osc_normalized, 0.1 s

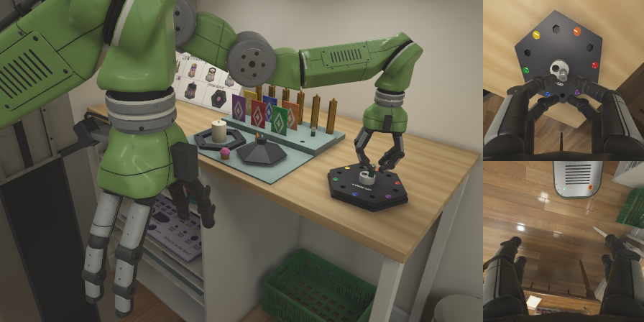R 363 -140 225, 0 0 -100, 0 100 0, 126, tips 18 -74 147, 18 74 147, -18 74 147, -18 -74 147. L 515 465 86, -1 0 -100, 97 25 -1, 19, tips 18 17 146, 18 -18 146, -18 -14 145, -18 14 145. Base. Camera 586 -384 501, -40 79 -46, 89 45 1

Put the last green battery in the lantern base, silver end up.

[0.000, 0.000, 0.000, 0.000, 0.000, 0.000, -1.00, 0.000, 0.000, 0.000, 0.000, 0.000, 0.000, 0.000, 0.000, 0.000, 0.000, 0.000, 0.000, -0.025, 0.022, 0.116, 0.000, 0.000, 0.000, 0.68, 0.000, 0.000, 0.000, 0.000, 0.000, 0.000, 0.000, 0.000, 0.000, 0.000, 0.000, 0.000, 0.000, 0.000, 0.000]
